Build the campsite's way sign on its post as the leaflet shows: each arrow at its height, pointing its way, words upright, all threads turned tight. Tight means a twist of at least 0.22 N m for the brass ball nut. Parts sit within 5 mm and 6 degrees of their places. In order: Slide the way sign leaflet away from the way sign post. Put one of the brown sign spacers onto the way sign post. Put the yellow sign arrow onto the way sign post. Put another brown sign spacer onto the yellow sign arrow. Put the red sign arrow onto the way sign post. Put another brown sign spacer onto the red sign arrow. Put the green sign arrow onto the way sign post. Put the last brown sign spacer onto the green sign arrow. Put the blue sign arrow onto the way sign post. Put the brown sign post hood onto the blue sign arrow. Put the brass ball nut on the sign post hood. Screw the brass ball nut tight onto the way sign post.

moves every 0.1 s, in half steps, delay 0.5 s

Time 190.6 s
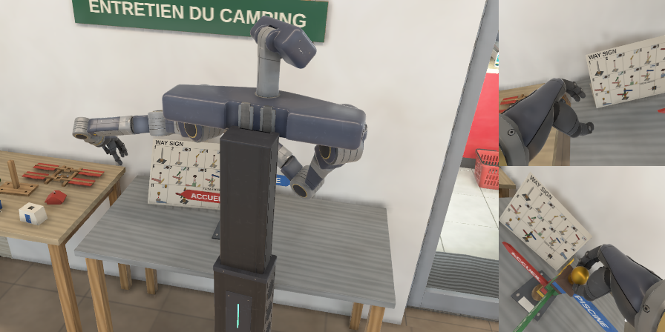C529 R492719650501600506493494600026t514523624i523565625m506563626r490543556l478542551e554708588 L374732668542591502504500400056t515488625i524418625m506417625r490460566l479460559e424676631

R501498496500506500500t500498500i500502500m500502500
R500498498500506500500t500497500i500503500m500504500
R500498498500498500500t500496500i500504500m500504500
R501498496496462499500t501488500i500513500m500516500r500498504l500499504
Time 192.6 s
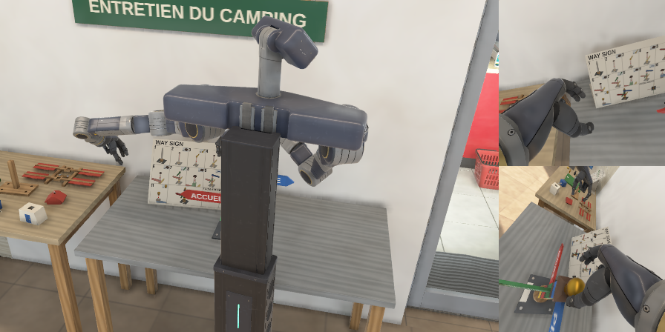C529 R485718652501600500410501544081t515495624i523591626m507591625r490541566l478540559e560701598 L374731668542591502504500400056t515488625i524418625m506417625r490460566l479460559e424676631

R483498504t495519500
R489498510t493517500
R495498513t491510500
R497498512t491503500
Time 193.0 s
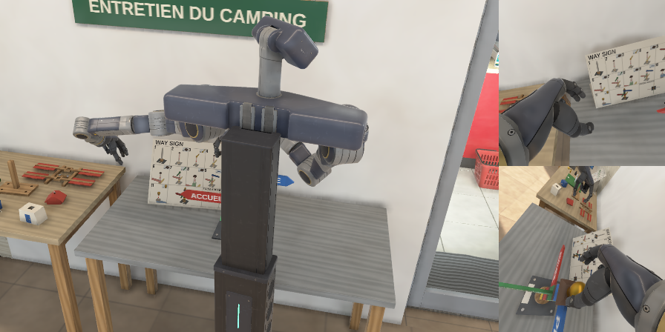C529 R482718651501600499410501544080t518496624i523591626m507591625r490541567l479539560e559701598 L374731668542591502504500400056t515488625i524418625m506417625r490460566l479460559e424676631

R498500510t492496500
R498500508t495492500
R500500510t496489500
R504500511t498488500
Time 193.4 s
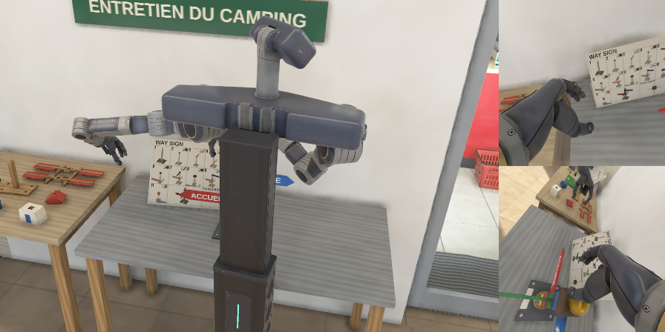C529 R478717651500600500410500544061t519515624i523591626m507591625r490541567l479539560e557700599 L373732668543590502504500400056t515488625i524418625m506417625r490460566l479460559e424676631

R507500512t499487500
R514500512t499486499
R518502510t499486499
R521502507t499484499
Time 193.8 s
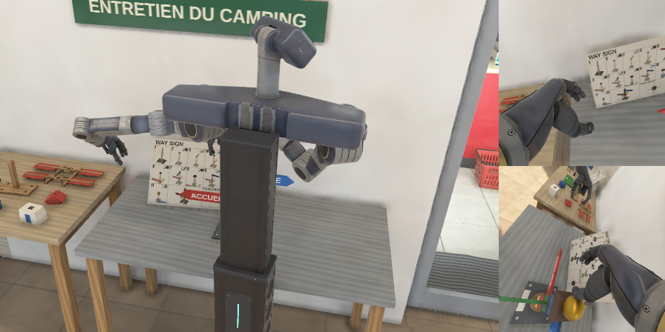C529 R477717654500600500410500544060t512516624i523591626m507591625r490541567l479539560e556698600 L374732668542591502504500400056t515488625i524418625m506417625r490460566l479460559e425676631

R522502503t499483499
R523502499t500481498
R522502493t502481498
R519502488t506482498
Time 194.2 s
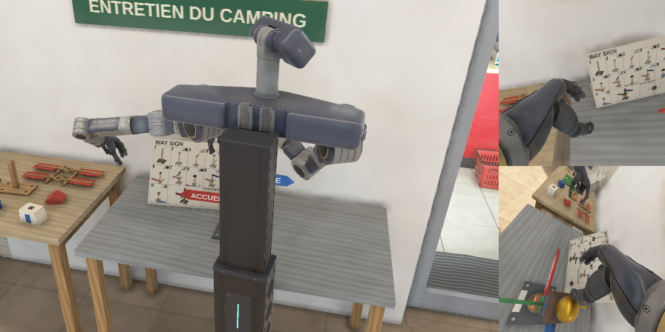C529 R477717657500600500410500544064t514512624i523591626m507591625r490541567l479539560e555697601 L374732668543590502504500400056t515488625i524418625m506417625r490460566l479460559e425676631

R516500485t509487498
R512500484t510493499
R508500483t510499500
R506502485t508505501
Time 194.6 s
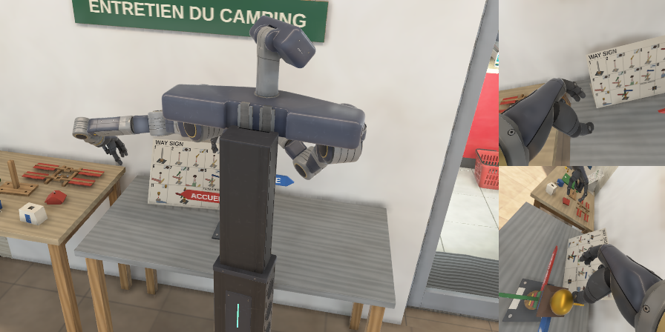C529 R480717660500600500410500544070t508506624i523591626m507591625r490541567l479539560e557697601 L374732668542591502504500400056t515488625i524418625m506417625r490460566l479460559e425676632

R506502485t508507501
R504502482t507510502
R500502482t507510501
R495500485t507510501
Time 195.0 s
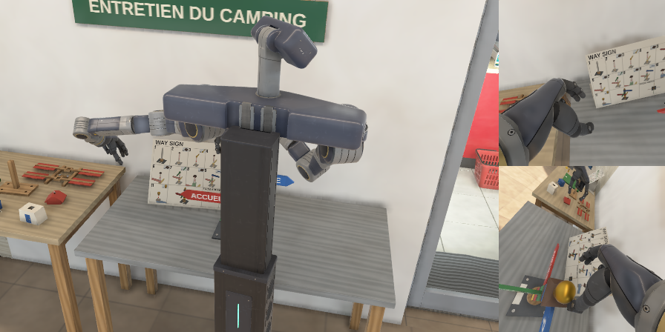C529 R484717658500600500410500544086t512490622i523591626m507591625r490541567l479539560e559698600 L374731668542591502504500400056t515488625i524418625m506417625r490460566l479460559e425676631

hold
Rt507508501
Rt507508501
Rt508509501
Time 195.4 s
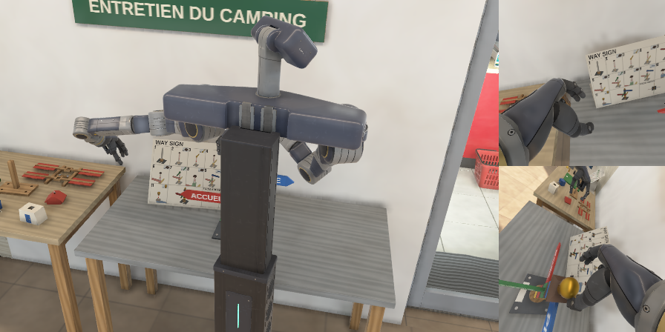C529 R485717656501600500410500544081t514495623i523591626m507591625r490541567l479539560e560700599 L374732668542591502504500400056t515488625i524418625m506417625r490460566l479460559e424676631

R491502487
R490502483t508511501
R486504480
R484502482t509512501
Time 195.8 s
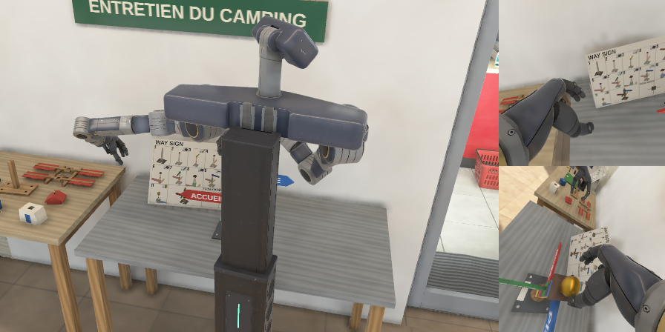C529 R486717655501600500410501544078t514497624i523591626m507591625r490541567l479539560e560700599 L374731668542591502504500400056t515488625i524418625m506417625r490460566l479460559e424676631

R483502486t509514501
R482502490t505515501
R483502494t500515501
R486502497t497514501
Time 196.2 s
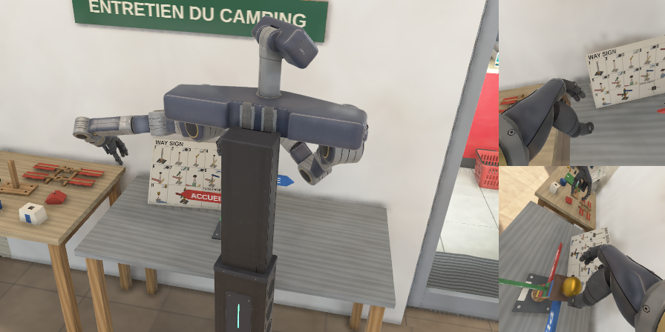C529 R485717654501600500410501544079t514496624i523591626m507591625r490541567l479539560e560700599 L374731668542591502504500400056t515488625i524418625m506417625r490460566l479460559e424676631

R492500500t495511500
R491500502t493507500
R491500504t491503500
R492498506t489500500
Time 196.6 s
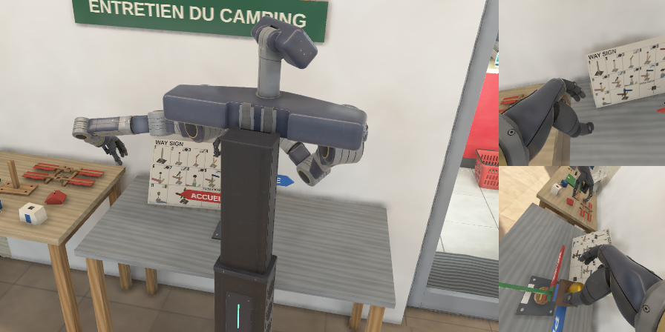C529 R482717651501600500410501544076t525500624i523591626m507591625r490541567l479539560e559701598 L374732667543590502504500400056t515488625i524418625m506417625r490460566l479460559e424676631

R494498509t488497500
R495500511t488495500
R499500514t488494499
R505500515t489493499
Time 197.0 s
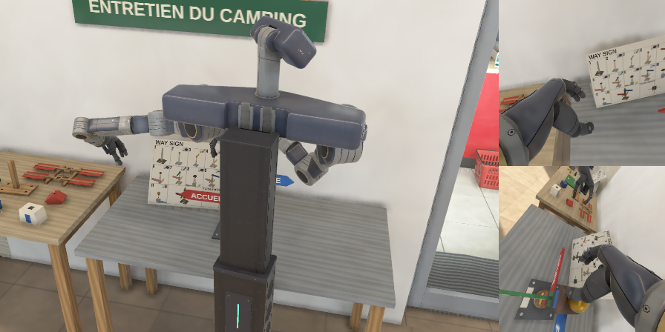C529 R479718651500600500410500544065t524511624i523591626m507591625r490541567l479539560e558700598 L374732668542591502504500400056t515488625i524418625m506417625r490460566l479460559e424676631

R509500514t490491499
R511500513t492489499
R516500512t494487499
R518502510t496486498
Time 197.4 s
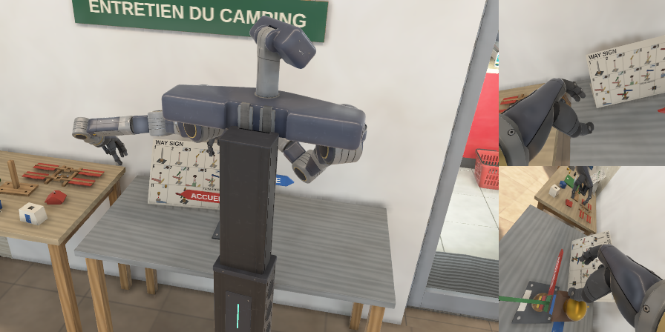C529 R476718653500600500410500544064t518511625i523591626m507591625r490541567l479539560e556699599 L374732668542591502504500400056t515488625i524418625m506417625r490460566l479460559e424676631

R519502507t498485498
R520500503t501484498
R521500499t504485499
R520500494t507487499
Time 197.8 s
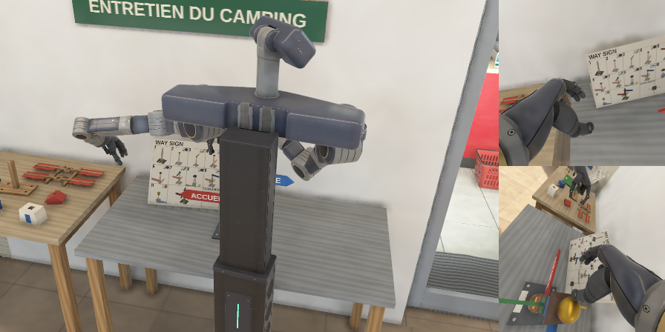C529 R476717656500600500410500544064t511511624i523591626m507591625r490541567l479539560e555697600 L374732668542591502504500400056t515488625i524418625m506417625r490460566l479460559e425676631

R517502490t509492500
R513500487t511496500
R512500486t512501501
R510502484t512503501
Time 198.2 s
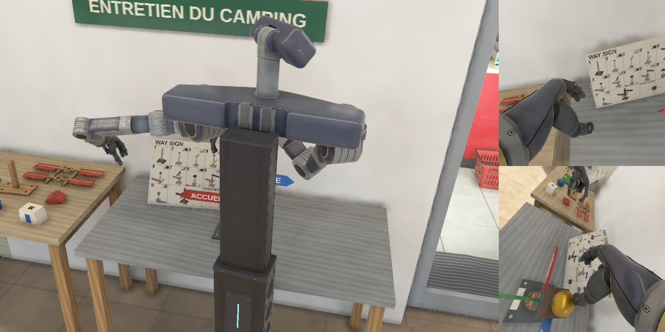C529 R480718659500600500410500544071t506505623i523591626m507591625r490541567l479539560e556697601 L374732668542591502504500400056t515488625i524418625m506417625r490460566l479460559e425676632

R507502481t512505501
R503502478t512504500
R499502477t513504500
R497502479
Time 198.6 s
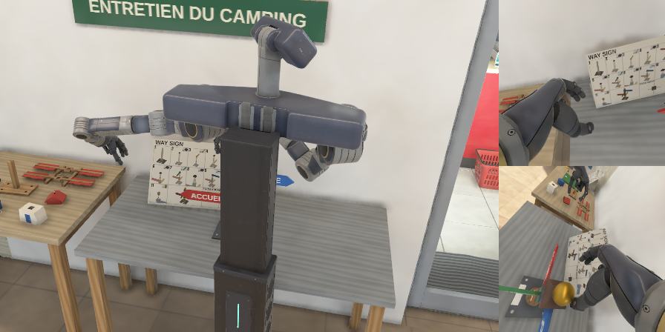C529 R483718659500600500410500544080t509496622i523591626m507591625r490541567l479539560e558698600 L374732668542591502504500400056t515488625i524418625m506417625r490460566l479460559e425676631

R493502478t513504501
R489502479t513505501
R486502480t512506501
R485502484t508509500
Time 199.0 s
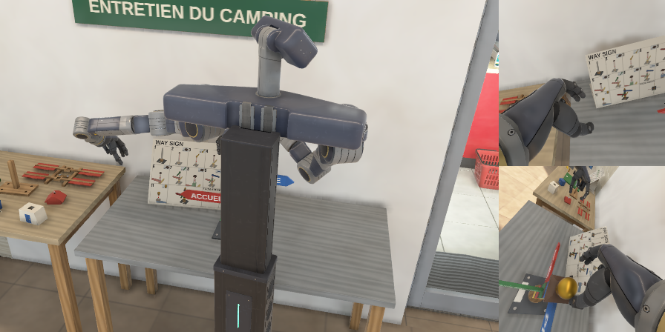C529 R485718657501600500410500544077t511499623i523591626m507591625r490541567l479539560e560699599 L374732668542591502504500400056t515488625i524418625m506417625r490460566l479460559e424676631

R486500488t503510500
R487500493
R489500495t498507501
R491500496t496506501
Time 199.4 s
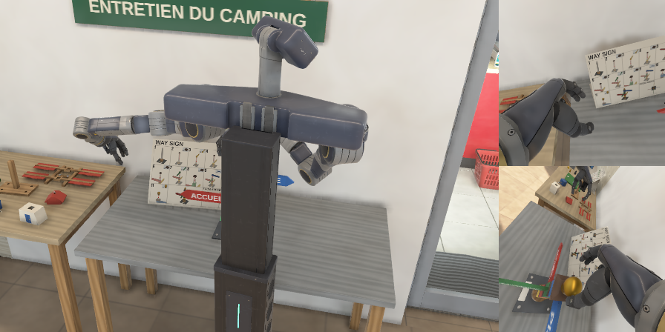C529 R485718653501600500410501543081t519495624i523591626m507591625r490541567l479539560e560701598 L374731668542591502504500400056t515488625i524418625m506417625r490460566l479460559e424676631

R490498498t494506501
R488498499t492505500
R489500502t490504500
R490500506t489503500
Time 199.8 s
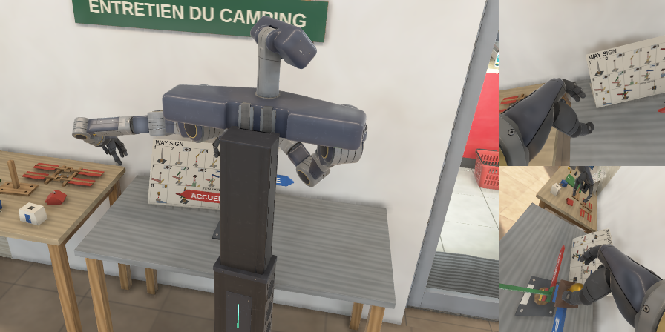C529 R482718651501600500410501544075t527501623i523591626m507591625r490541567l479539560e559701598 L374732668542591502504500400056t515488625i524418625m506417625r490460566l479460559e424676631

R494498509t487502500
R495498511t486502500
R500500510t485500499
Rt485499499
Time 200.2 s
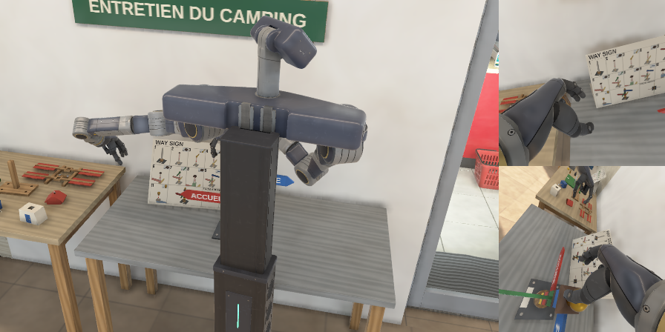C529 R479718651500600500410500544070t525506624i523591626m507591625r490541567l479539560e558701598 L374732668542591502504500400056t515488625i524418625m506417625r490460566l479460559e424676631

Rt487495499
Rt489492499
Rt492490499
Rt493487499
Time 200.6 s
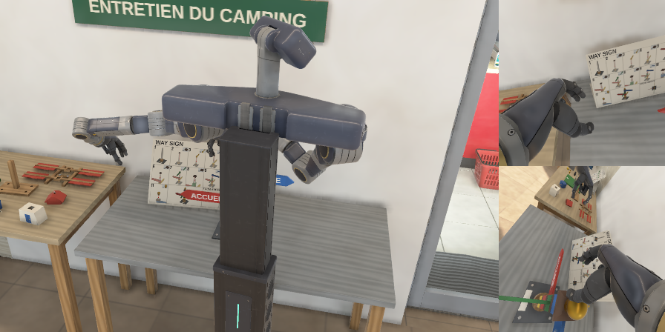C529 R476718652500600500410500544067t519509625i523591626m507591625r490541567l479539560e556699599 L374732668542591502504500400056t515488625i524418625m506417625r490460566l479460559e424676631

R509500504t494485498
R508500510t495483498
R511500515t495482498
R515502514t496482498
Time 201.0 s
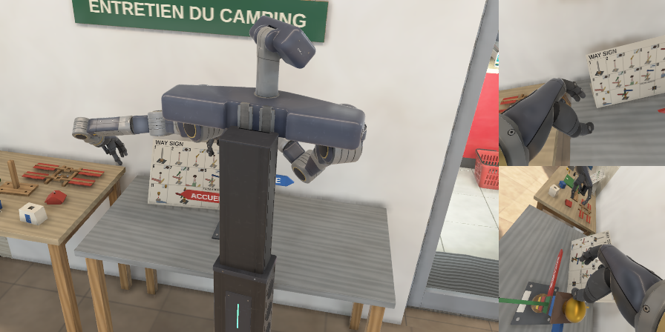C529 R476718653500600500410500544062t512514624i523591626m507591625r490541567l479539560e556699599 L374732668542590502504500400056t515488625i524418625m506417625r490460566l479460559e425676631

R518502512
R522502511t497482497
R523502508t498482497
R524502502t500482497
